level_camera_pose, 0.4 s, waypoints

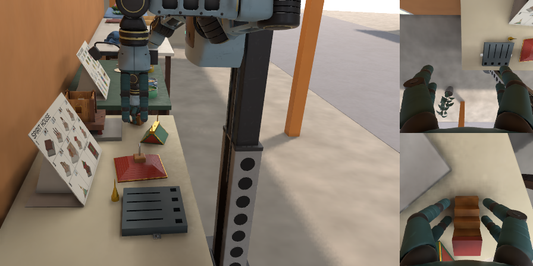R -287 734 1811, 1 100 -1, 41 0 91, 56, tips 19 -36 131, 19 37 131, -19 36 131, -19 -37 131. L -126 284 781, 0 100 0, -16 0 99, 112, tips 19 66 131, 19 -66 131, -19 -66 131, -19 66 131. Base. Camera 1500, 2 40 92, 100 -6 0
R428684703501600499541500591056t500500500i500500500m500500500r500500500 L469571445500600500484500599112t500500500i500500500m500500500r500500500 B500500500

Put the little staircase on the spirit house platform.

R428687703500600500541500591040t500509500i500491500m500491500r500509500
